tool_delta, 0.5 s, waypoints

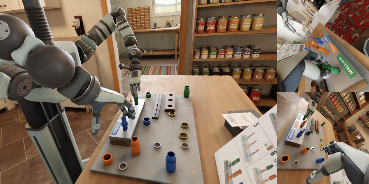R -86 243 319, -1 100 0, 74 0 67, 81, tips 13 -10 103, 18 89 104, 3 90 105, -11 90 102. L -42 360 693, 7 100 -1, 8 0 100, 14, tips 13 -24 104, 20 -51 105, 5 -52 105, -8 -35 48. Base. Camera 460, -3 45 89, 100 8 0

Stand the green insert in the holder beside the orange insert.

R500500500 L500500504501500500486t500494499i499503499m500503499r500500500 B500500500
